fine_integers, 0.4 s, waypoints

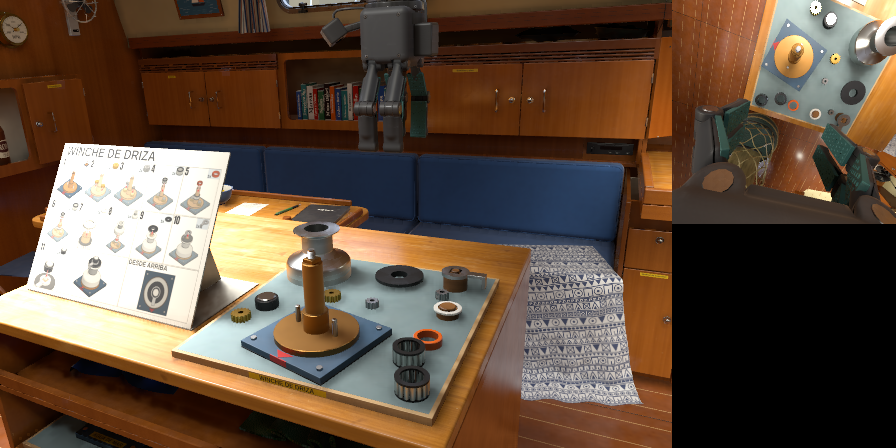R 714 -94 321, 0 0 -100, 8 -100 0, 92. Base. Camera 446 522 435, 48 -82 -32, -87 -49 -5
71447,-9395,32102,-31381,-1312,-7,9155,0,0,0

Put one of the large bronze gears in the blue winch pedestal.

83539,-5130,31453,-30147,-8805,-49,3901,10,0,-3
